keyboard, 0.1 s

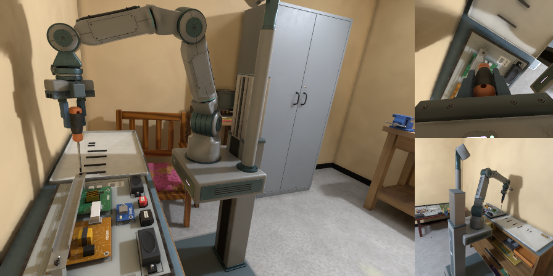R -369 186 639, 4 100 -1, 56 -1 83, 31. Base. Camera 417, 3 30 95, 100 -9 0

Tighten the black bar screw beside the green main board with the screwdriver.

> f1 s1 q12 x9
